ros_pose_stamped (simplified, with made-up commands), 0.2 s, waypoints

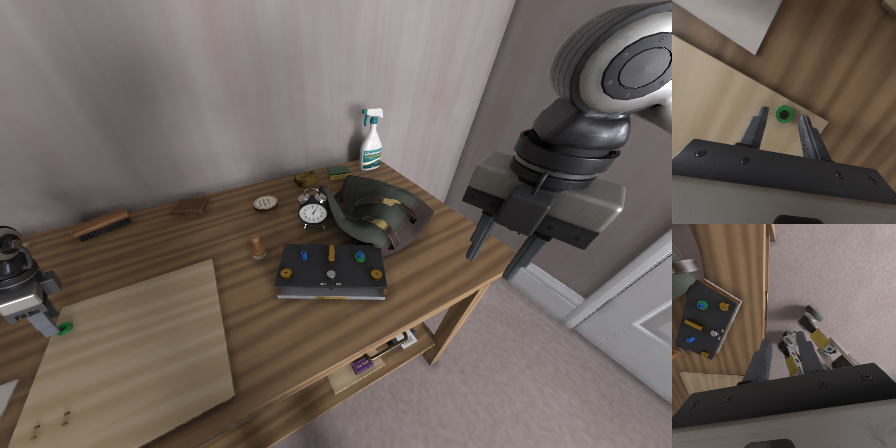R 348 -168 1085, 0 0 -100, -63 -78 0, 34. L 315 641 830, -14 11 -98, 64 77 0, 43. Base. Head 6 40. Camera 125 9 1314, 76 8 -64, 10 -99 0
right_pose: {position: {x: 0.3476, y: -0.1684, z: 1.0855}, orientation: {x: 0.943, y: -0.333, z: 0.002, w: 0.001}}
right_gripper: {position: 0.0342}
left_pose: {position: {x: 0.3155, y: 0.6408, z: 0.8297}, orientation: {x: -0.340, y: -0.936, z: -0.028, w: 0.083}}
left_gripper: {position: 0.0426}
base: {forward: 0.0000, left: 0.0000, turn_left: 0.000}
head: {pan: 0.104, tilt: 0.699}

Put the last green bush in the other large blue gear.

right_pose: {position: {x: 0.3473, y: -0.1684, z: 1.0853}, orientation: {x: 0.943, y: -0.333, z: 0.002, w: 0.001}}
left_pose: {position: {x: 0.3164, y: 0.6419, z: 0.8207}, orientation: {x: -0.340, y: -0.936, z: -0.028, w: 0.083}}
base: {forward: -0.0002, left: 0.0000, turn_left: 0.000}
